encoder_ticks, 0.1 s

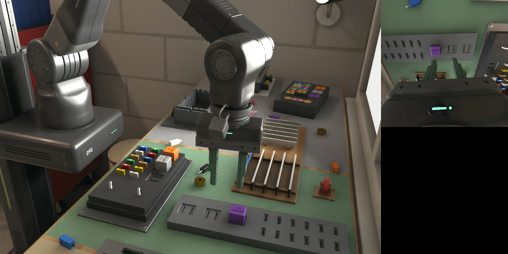R joints 17 47 74 0 58 68, 581 -224 94, 0 0 -100, -100 -10 0, 37. Torso joints 420. Base. Camera 697 -773 466, -29 85 -43, 95 33 0
2237,2585,2895,2047,2713,2820,37,420,0,0,2048

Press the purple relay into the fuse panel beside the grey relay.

2244,2634,2836,2051,2718,2850,37,420,0,0,2048
